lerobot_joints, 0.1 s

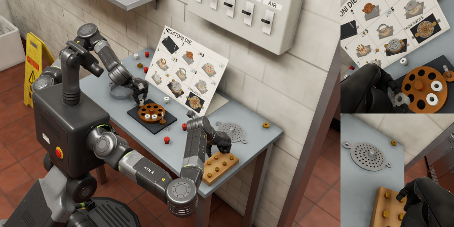R joints 136 88 -121 126 62 -74 61, 441 -400 70, 0 0 -100, 95 -32 0, 37, tips 15 11 124, 15 82 126, 6 44 74, -10 40 66, -22 39 60. L joints 115 22 -90 128 71 -101 113, 400 32 104, 0 0 -100, -99 -15 0, 11, tips 17 -27 124, 17 -60 125, 6 -45 62, -10 -43 56, -22 -42 51. Torso joints 184. Base. Camera -430 -1054 1245, 51 54 -67, 73 -68 0
{"right_j1.pos": 136.1, "right_j2.pos": 87.8, "right_j3.pos": -121.4, "right_j4.pos": 126.2, "right_j5.pos": 62.4, "right_j6.pos": -73.7, "right_j7.pos": 60.6, "right_grip.pos": 38, "right_thumb_x.pos": 14.5, "right_thumb_y.pos": 11.2, "right_thumb_z.pos": 124.3, "right_index_x.pos": 14.9, "right_index_y.pos": 82.4, "right_index_z.pos": 125.7, "right_middle_x.pos": 6.1, "right_middle_y.pos": 43.6, "right_middle_z.pos": 74.1, "right_ring_x.pos": -9.8, "right_ring_y.pos": 40.2, "right_ring_z.pos": 65.7, "right_little_x.pos": -21.5, "right_little_y.pos": 39.0, "right_little_z.pos": 59.8, "left_j1.pos": 114.9, "left_j2.pos": 22.2, "left_j3.pos": -90.4, "left_j4.pos": 128.4, "left_j5.pos": 70.9, "left_j6.pos": -100.6, "left_j7.pos": 112.7, "left_grip.pos": 11, "left_thumb_x.pos": 17.2, "left_thumb_y.pos": -26.7, "left_thumb_z.pos": 124.3, "left_index_x.pos": 16.7, "left_index_y.pos": -60.1, "left_index_z.pos": 125.4, "left_middle_x.pos": 6.2, "left_middle_y.pos": -44.9, "left_middle_z.pos": 62.3, "left_ring_x.pos": -10.1, "left_ring_y.pos": -43.0, "left_ring_z.pos": 55.8, "left_little_x.pos": -22.0, "left_little_y.pos": -42.0, "left_little_z.pos": 50.9, "t1.pos": 184.4, "forward.pos": 0.0, "left.pos": 0.0, "turn_left.pos": 0.0}

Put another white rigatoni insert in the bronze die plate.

{"right_j1.pos": 135.9, "right_j2.pos": 87.7, "right_j3.pos": -121.6, "right_j4.pos": 126.1, "right_j5.pos": 62.3, "right_j6.pos": -73.5, "right_j7.pos": 60.7, "right_grip.pos": 39, "right_thumb_x.pos": 14.7, "right_thumb_y.pos": 10.6, "right_thumb_z.pos": 124.3, "right_index_x.pos": 14.9, "right_index_y.pos": 82.6, "right_index_z.pos": 125.8, "right_middle_x.pos": 6.4, "right_middle_y.pos": 43.4, "right_middle_z.pos": 74.0, "right_ring_x.pos": -9.8, "right_ring_y.pos": 40.2, "right_ring_z.pos": 65.5, "right_little_x.pos": -21.3, "right_little_y.pos": 39.0, "right_little_z.pos": 59.8, "left_j1.pos": 115.6, "left_j2.pos": 19.0, "left_j3.pos": -94.7, "left_j4.pos": 128.0, "left_j5.pos": 69.7, "left_j6.pos": -97.8, "left_j7.pos": 116.5, "left_grip.pos": 0, "left_thumb_x.pos": 18.4, "left_thumb_y.pos": -43.2, "left_thumb_z.pos": 120.0, "left_index_x.pos": 18.8, "left_index_y.pos": -43.2, "left_index_z.pos": 119.2, "left_middle_x.pos": 6.2, "left_middle_y.pos": -44.9, "left_middle_z.pos": 62.2, "left_ring_x.pos": -10.2, "left_ring_y.pos": -43.2, "left_ring_z.pos": 55.5, "left_little_x.pos": -21.3, "left_little_y.pos": -41.2, "left_little_z.pos": 50.8, "t1.pos": 185.7, "forward.pos": -0.1, "left.pos": 0.0, "turn_left.pos": 0.0}
